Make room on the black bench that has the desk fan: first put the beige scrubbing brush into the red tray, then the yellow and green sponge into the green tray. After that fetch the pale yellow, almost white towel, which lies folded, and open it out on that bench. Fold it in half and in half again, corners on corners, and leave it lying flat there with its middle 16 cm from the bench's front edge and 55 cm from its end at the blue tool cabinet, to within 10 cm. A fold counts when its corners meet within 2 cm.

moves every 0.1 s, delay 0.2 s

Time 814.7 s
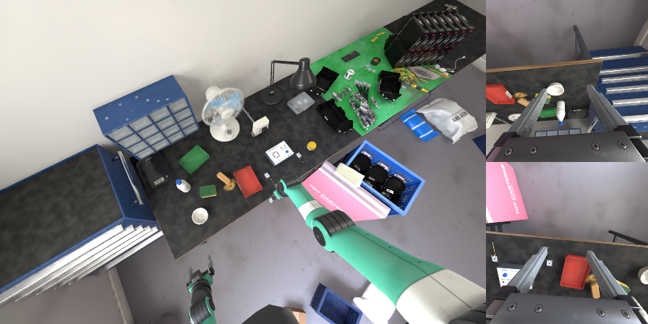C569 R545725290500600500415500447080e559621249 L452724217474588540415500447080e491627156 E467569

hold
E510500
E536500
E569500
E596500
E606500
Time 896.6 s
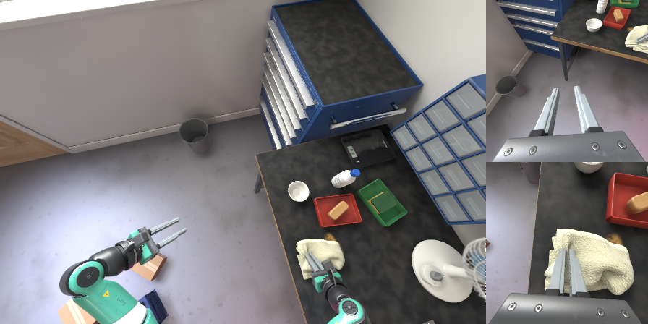C568 R566695232490588546598500521006e526622170 L452654257551574544566499425030e454629186 E500569

hold
hold
R499500499
hold
hold
R499501500
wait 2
R500500500
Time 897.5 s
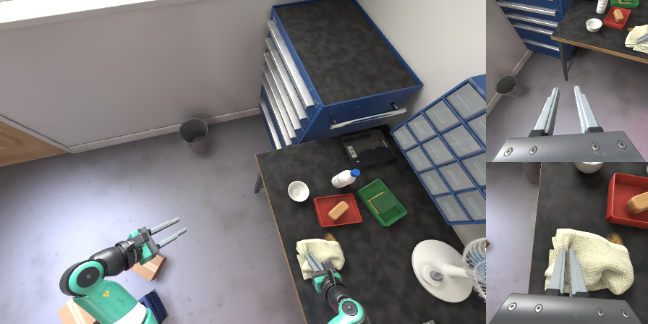C568 R566695232490588546598500521006e526621170 L452654257551574544566499425030e454629186 E500569

hold
R501496500
R504489501
R507479501
R511469503
R512467503
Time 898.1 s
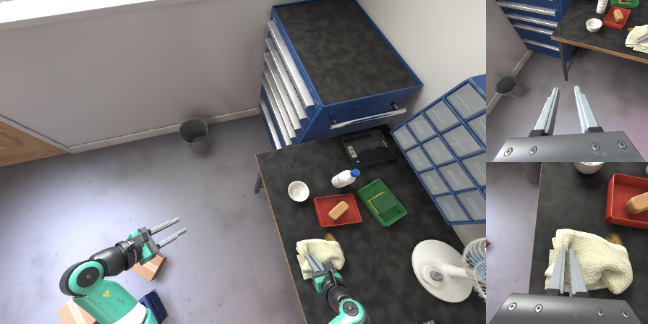C568 R566693232490588546598500521006e525621170 L452654257551574544566499425030e454629186 E500569

R511471503
R508480502
R504489501
hold
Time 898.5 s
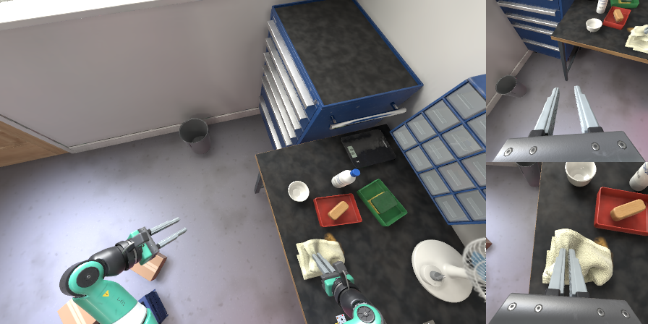C568 R570682233490588546598500521006e526622172 L452654257551574544566499425030e454629186 E500569

hold
hold
R508494502
R517487504
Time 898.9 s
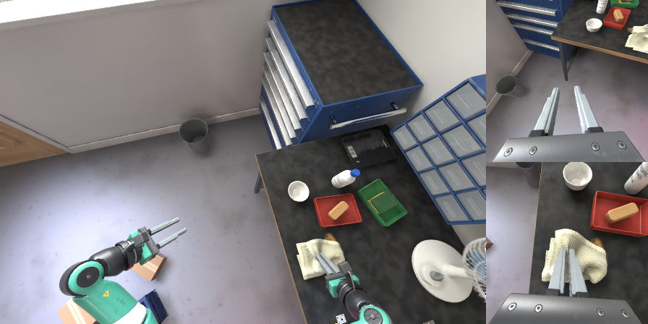C568 R571680233490588546598500521006e527623173 L452654257551574544566499425030e454629186 E500569

R531477507
R540473509
R548474510
R553479511
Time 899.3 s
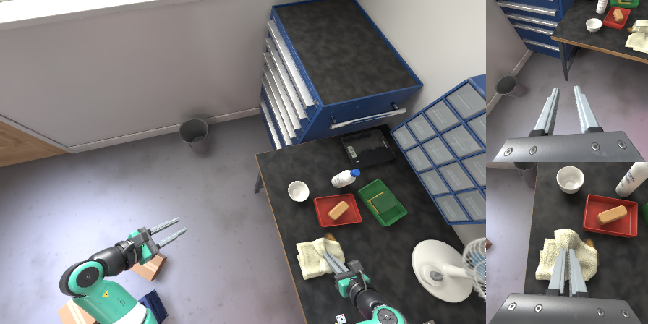C568 R580674235490588546598500521006e534626179 L452654257551574544566499425030e454629186 E500569

R555486512
R556493513
R556501512
R556508512
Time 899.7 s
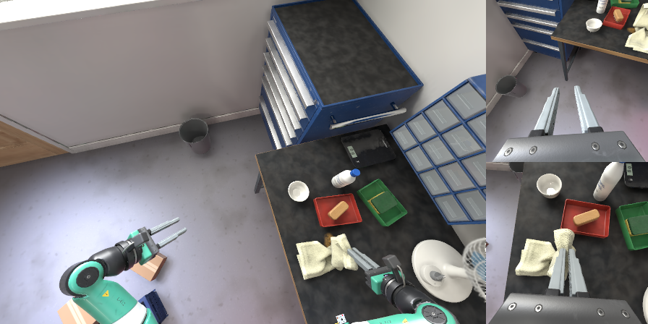C568 R599668239489588546598500521006e553629189 L452654257551574544566499425030e454629186 E500569

R555515511
R552522511
R547528510
R542533509
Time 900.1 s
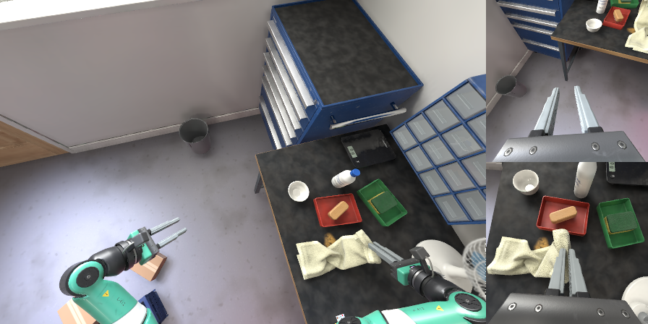C568 R619672244489588546598501522006e571626195 L452654257551574544566499425030e454629186 E500569

R532534507
R523534505
R515534503
R512533502
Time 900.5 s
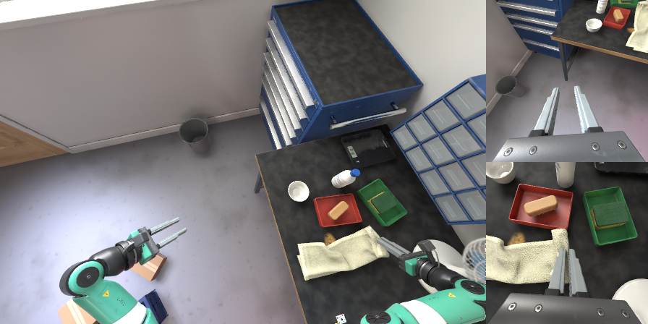C569 R627685236490588547598501519006e577623189 L447655250552574542564499423030e448630179 E500569

R509528502
R507521501
R504512501
hold
